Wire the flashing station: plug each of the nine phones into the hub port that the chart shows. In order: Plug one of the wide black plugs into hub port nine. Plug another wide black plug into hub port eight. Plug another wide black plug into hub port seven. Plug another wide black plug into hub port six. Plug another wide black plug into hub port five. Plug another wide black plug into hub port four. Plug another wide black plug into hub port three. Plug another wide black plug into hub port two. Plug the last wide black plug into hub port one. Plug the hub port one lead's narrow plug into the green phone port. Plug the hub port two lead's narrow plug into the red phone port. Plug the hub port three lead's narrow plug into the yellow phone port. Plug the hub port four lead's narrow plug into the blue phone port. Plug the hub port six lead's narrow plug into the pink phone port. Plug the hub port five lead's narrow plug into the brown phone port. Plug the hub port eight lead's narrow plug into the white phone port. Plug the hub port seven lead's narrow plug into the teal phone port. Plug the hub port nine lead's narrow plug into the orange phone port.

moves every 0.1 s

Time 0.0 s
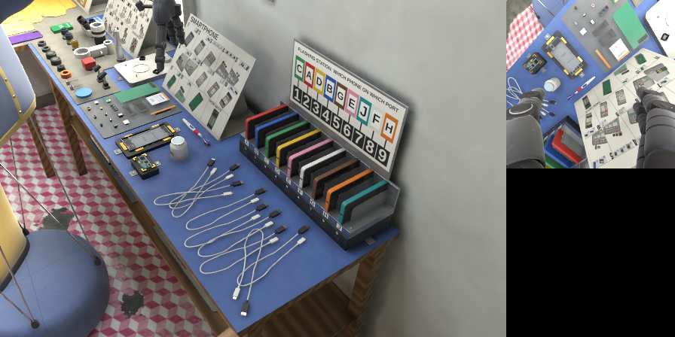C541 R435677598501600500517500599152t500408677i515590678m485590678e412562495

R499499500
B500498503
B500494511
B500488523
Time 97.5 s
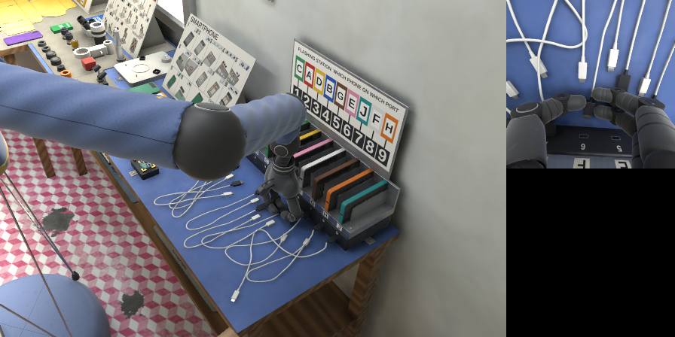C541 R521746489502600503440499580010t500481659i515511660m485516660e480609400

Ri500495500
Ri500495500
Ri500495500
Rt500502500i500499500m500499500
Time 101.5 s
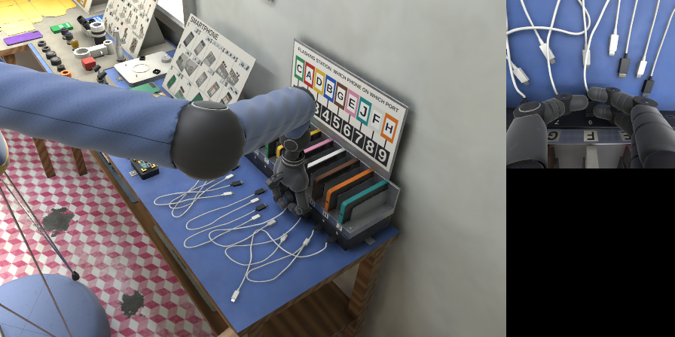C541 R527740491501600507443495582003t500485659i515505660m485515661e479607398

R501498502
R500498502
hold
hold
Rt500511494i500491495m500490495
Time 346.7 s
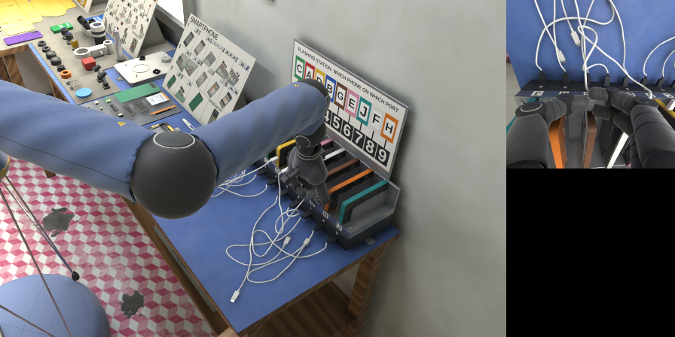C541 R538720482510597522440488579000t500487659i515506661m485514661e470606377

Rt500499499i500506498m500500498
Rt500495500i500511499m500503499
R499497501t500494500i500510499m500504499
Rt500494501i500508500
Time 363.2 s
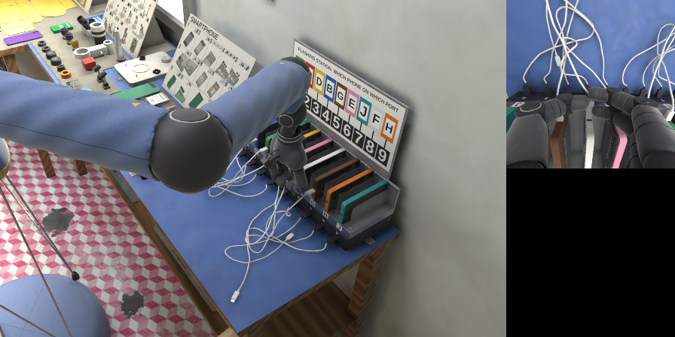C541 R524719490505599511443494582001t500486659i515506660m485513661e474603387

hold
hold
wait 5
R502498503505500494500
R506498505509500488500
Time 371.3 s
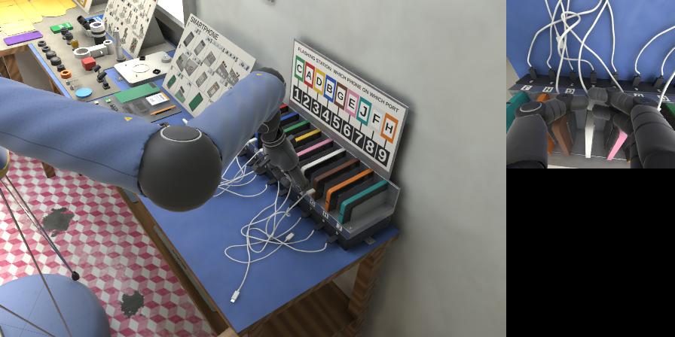C541 R528719492533593515446506584000t500486659i515505660m485513661e472606381

Rt500514492i500491494m500487493e502497504
R502499503t500514491i500490494
hold
hold
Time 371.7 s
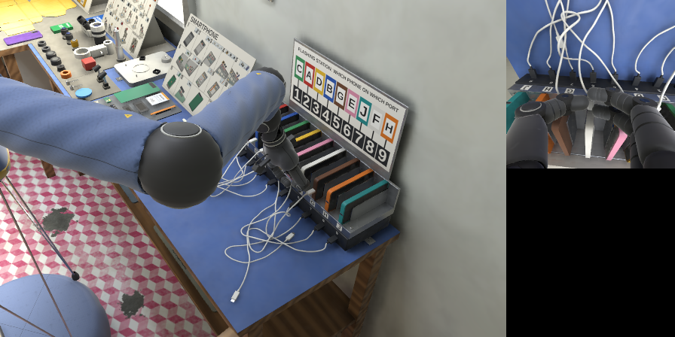C541 R528719492533593515445506584000t500486659i515504660m485513661e472605381

Rt500515491m500486493
R503499503i500490493m500486492
R504499504
R505499504
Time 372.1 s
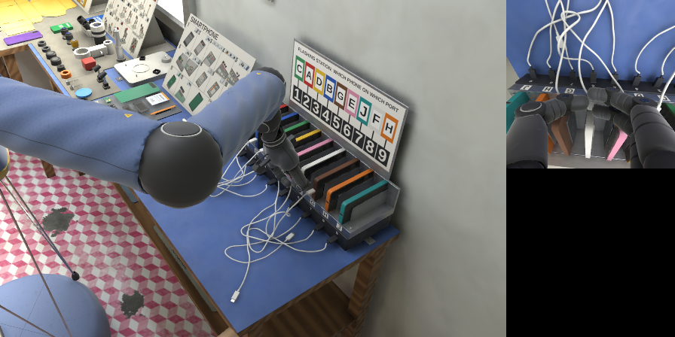C541 R529719493533593514445506584000t500486659i515504660m485513661e472605382

R505498505
R498499500
hold
hold
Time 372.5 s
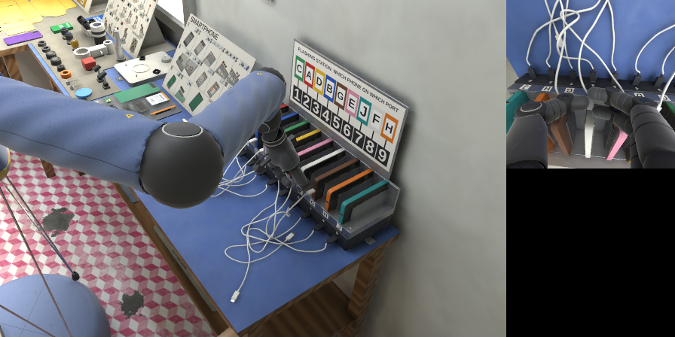C541 R529719493533593515445506584000t500487659i515504660m485514661e472605381

R498498500
hold
hold
Rt500514491i500491493
Rt500507495i500499497m500492495
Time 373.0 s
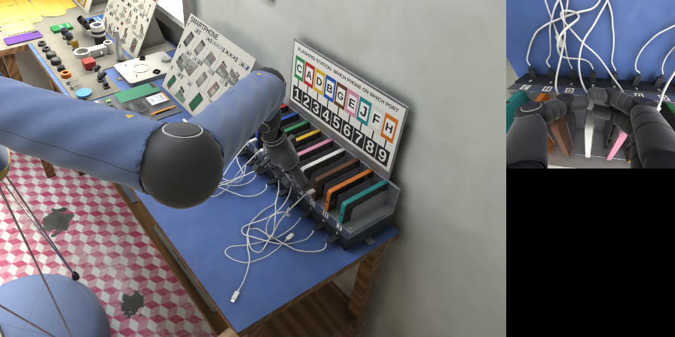C541 R529719493533593515445506584000t500487659i515505660m485514661e472605381

Rt500498499i500509499m500500498
Rt500495500i500512500m500503499
Rt500494500i500512500m500504499
Ri500507501
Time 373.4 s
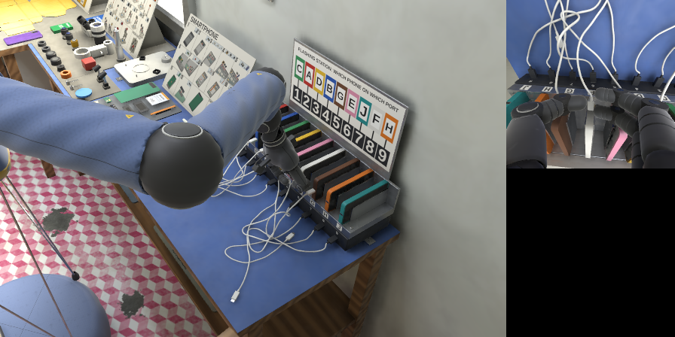C541 R529719493533593515445506584012t500482659i515517660m485516660e472605381

Rt500498500i500502500m500502500
hold
Rt500501500
Rt500501500
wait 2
R491487495t500498500i500501500m500501500
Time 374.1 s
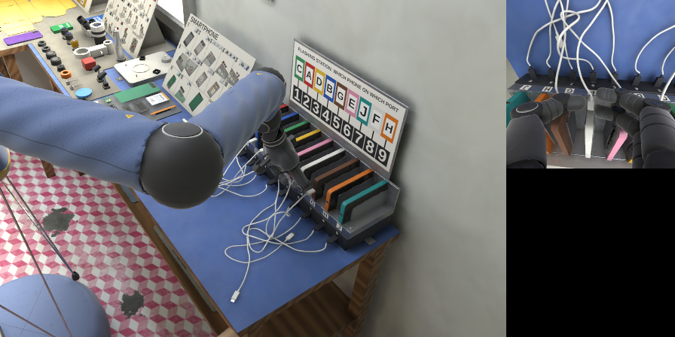C541 R528719493533593515445506584013t500482658i515517660m485517660e472605381

R484478488499499500500
R484482479498496504500
R489495472496493509500
R496505470494491513500
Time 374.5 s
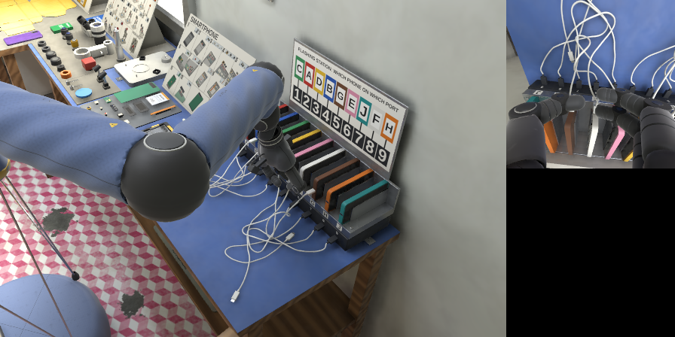C541 R523714483525596513439505579016t500480659i515518660m485518660e468604374

R501508469493490514500
R503509470494488513500e501497502
R501510471495486510500
R501510472495483506500
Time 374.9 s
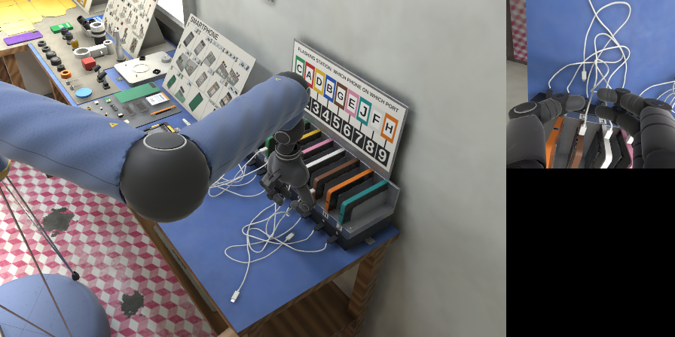C541 R524719472508599509427500569016t500480659i515518660m485518660e467603373

R500510473496482503500
R501511474497481502500
R501511474497481502500
R501511476497482501500
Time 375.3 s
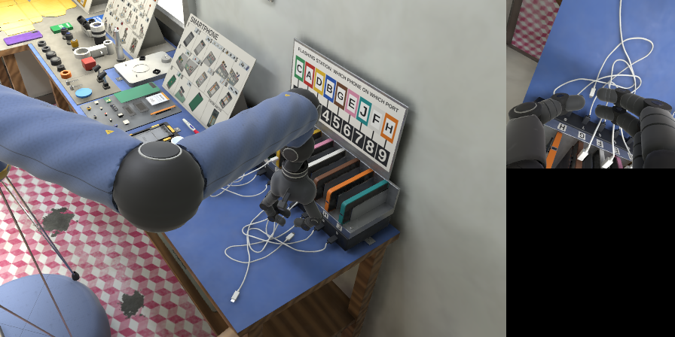C541 R525725459502600505410500543016t500480659i515518660m485518660e466605370

R500509480498485501500
R499504488
R499500496499497500500
hold
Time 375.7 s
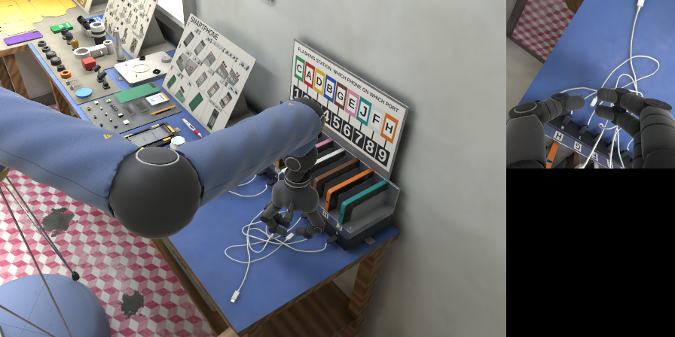C541 R525727455501600503406499533016t500480659i515518660m485518660e465606369

hold
R505509501500504500500t500505500i500496500m500496500
R512520501500507500500t500503499i500499499m500498499e509504514
R516527501500508500500t500506497i500495498m500495498
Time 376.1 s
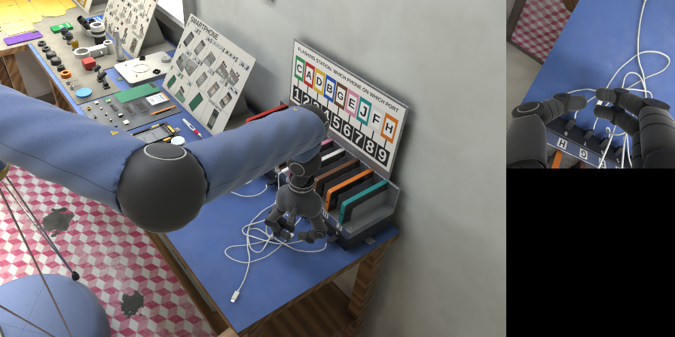C541 R529733455500600503408499539011t500483658i515516659m485516660e467606372

R517528502500508499500t500500499i500499500m500499500
R515530505500507499500t500505498i500495499m500496499
R510527508501507499500t500500502i500499501m500499501
R496516514501505500500t500502499i500498499m500497499
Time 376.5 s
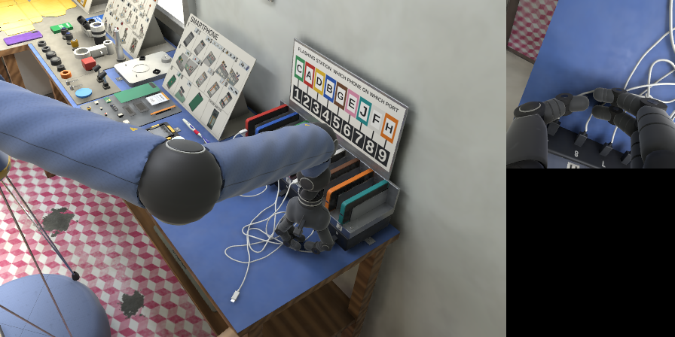C541 R535744457501600503412499547004t500486657i515513659m485513659e471611379

R482503516501504502500t500498502i500501501m500501501
R477494517501503503500t500499501m500501501
R478492513501502503500
R487494508
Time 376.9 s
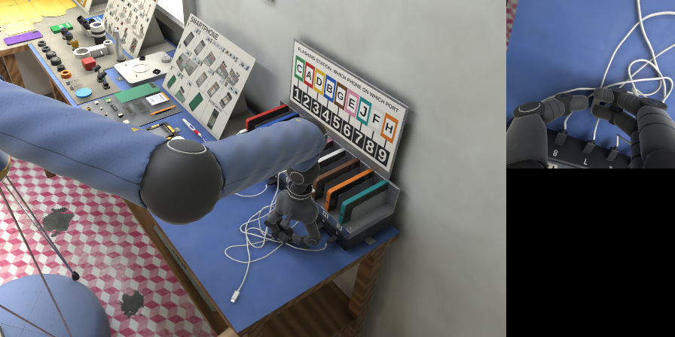C541 R526744464497600504414495551006t500485658i515514660m485514660e471611380

R494497503
Re501497502
R499498500
hold
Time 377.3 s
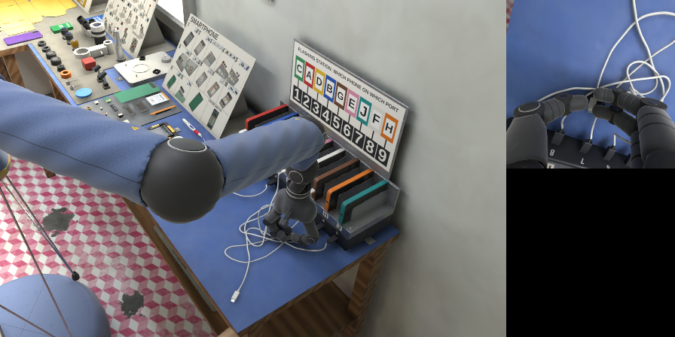C541 R526744464497600504414495551006t500485658i515514660m485514660e471611380

hold
hold
R500499503500498498500t500495500i500505500m500505500
R501499506499497497500
R500500507498498497500
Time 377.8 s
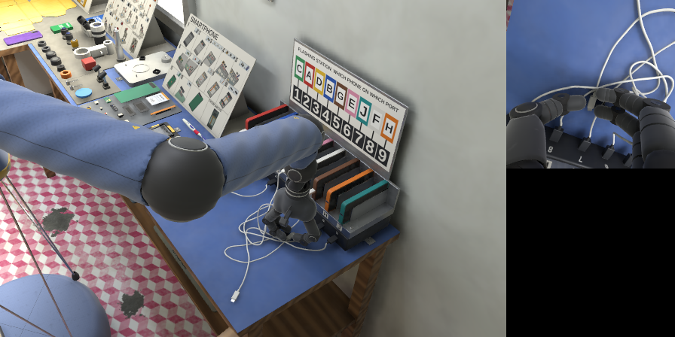C541 R527744465499600504413497549014t500481658i515518660m485517660e472611381

R499502506498499497500m500503500
R497503504498500497500
R497503502498500497500
R496502500499500498500i500501501
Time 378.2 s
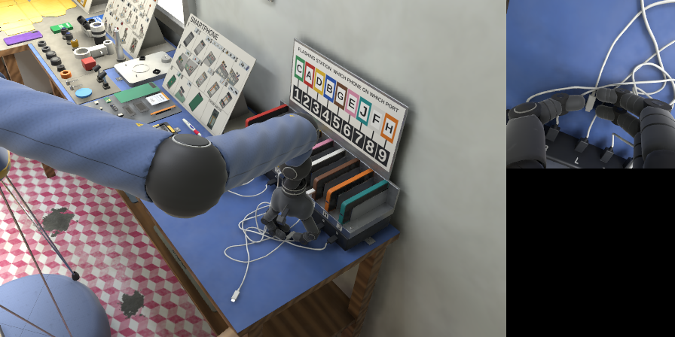C541 R526746467503600501413502548015t500480658i515517658m485519660e473611383

R496501497i500502502
R496500495500500499500
R496500495i500503503
Rt500500501
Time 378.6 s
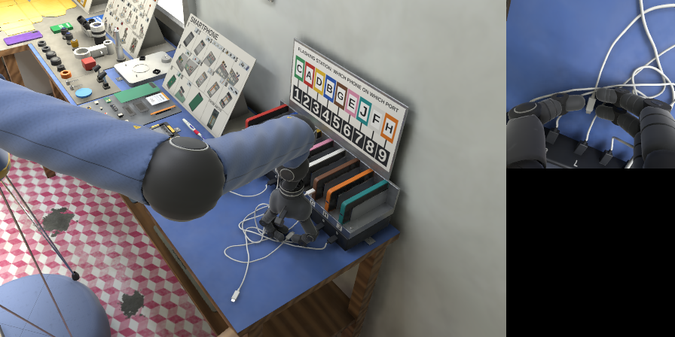C541 R525746465503600501413502548016t500480658i515517659m485519660e472611381

Ri500503503m500501501
Ri500504503
hold
Rt500505500i500499502m500496500
Ri500497502m500495500
Rt500505500i500496501m500495500
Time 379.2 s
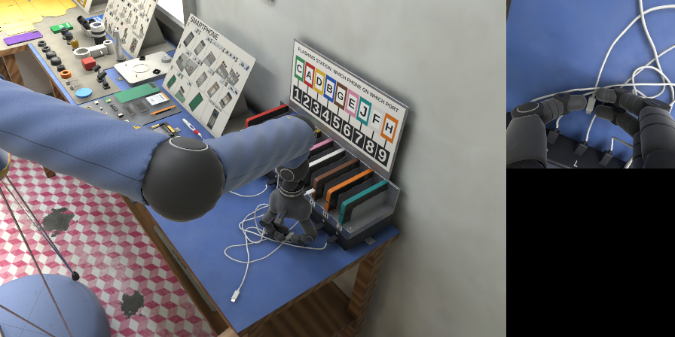C541 R525746465503600501413502548011t500483659i515516659m485517660e472611381

Rt500504500i500496501m500495500
Rt500504500i500496501m500495500
Rt500504500i500496501m500495500
Rt500501498i500499500m500498499
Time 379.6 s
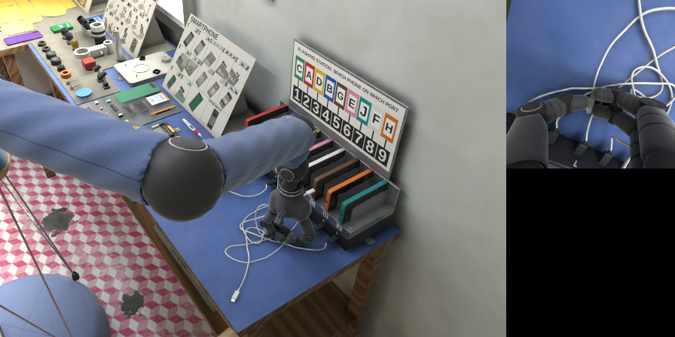C541 R525745465503600501413502549004t500486660i515513660m485513661e472611381

Rt500505496i500496498m500495497
Rt500509494i500494497m500492495
Ri500493498m500491496
hold
